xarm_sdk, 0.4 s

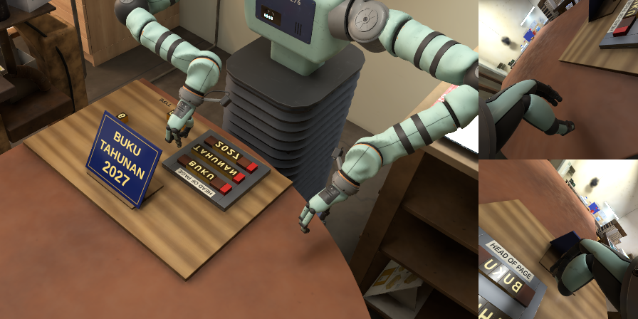R 469 -17 869, 1 0 -100, 100 -2 1, 0, tips 18 37 68, 15 40 105, 5 37 62. L 410 371 838, 0 0 -100, -97 26 0, 43, tips 12 -12 104, 17 -67 105, 3 -67 105. Base. Camera 1137 648 1771, -58 -41 -71, -64 76 9
right.set_servo_cartesian([468.6, -17.4, 868.6, 179.4, -0.1, 89.0])
right.set_gripper_position(0)
right.move_thumb(17.8, 37.3, 67.5)
right.move_index(14.7, 40.5, 104.7)
right.move_middle(5.1, 36.7, 62.4)
left.set_servo_cartesian([409.8, 370.6, 838.4, -179.9, 0.0, -104.9])
left.set_gripper_position(448)
left.move_thumb(12.5, -11.9, 104.4)
left.move_index(17.3, -66.6, 105.1)
left.move_middle(3.0, -67.4, 105.3)
base.move(0.0, 0.0, 0.0)

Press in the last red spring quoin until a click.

right.set_servo_cartesian([484.4, -113.5, 867.8, 179.6, 0.2, 88.9])
right.move_thumb(18.3, 36.9, 67.6)
right.move_index(14.2, 40.9, 104.9)
right.move_middle(5.1, 36.5, 62.4)
left.set_servo_cartesian([409.7, 370.8, 838.1, -179.9, 0.1, -104.9])
left.set_gripper_position(450)
left.move_thumb(12.5, -11.7, 104.4)
left.move_index(17.3, -66.8, 105.1)
left.move_middle(3.1, -67.7, 105.2)
